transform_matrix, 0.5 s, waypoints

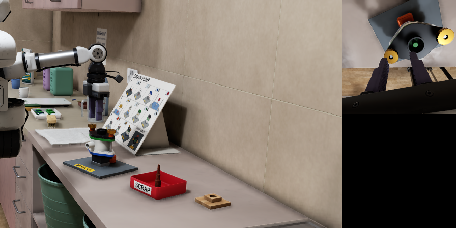R 625 249 1095, 1 0 -100, 12 -99 0, 38. Base. Camera -60 -1390 1434, 51 84 -18, 86 -51 6
matrix: 0.993 0.116 0.011 0.625 0.116 -0.993 -0.001 0.249 0.010 0.002 -1.000 1.095; gripper: 0.038
base: 0.000 0.000 0.000

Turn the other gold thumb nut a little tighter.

matrix: 0.961 0.278 0.011 0.621 0.278 -0.961 -0.001 0.266 0.010 0.004 -1.000 1.082
